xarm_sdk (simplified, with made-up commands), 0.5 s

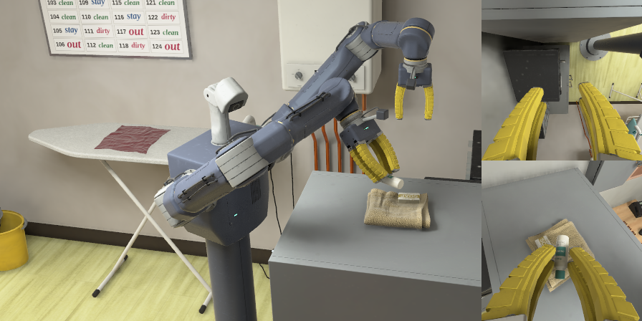R 602 -31 100, 67 -13 -73, -18 -98 0, 22. L 519 289 127, 0 0 -100, -90 -43 0, 60. Camera 1333 -1443 946, -58 68 -44, 78 62 -8
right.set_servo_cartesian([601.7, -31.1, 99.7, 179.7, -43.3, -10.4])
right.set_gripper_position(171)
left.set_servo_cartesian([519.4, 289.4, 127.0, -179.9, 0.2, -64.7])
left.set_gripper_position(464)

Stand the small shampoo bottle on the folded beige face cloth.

right.set_servo_cartesian([615.5, -26.8, 105.4, 180.0, -28.8, 12.0])
right.set_gripper_position(117)
left.set_servo_cartesian([519.7, 288.9, 127.0, -179.9, 0.3, -64.7])
left.set_gripper_position(456)
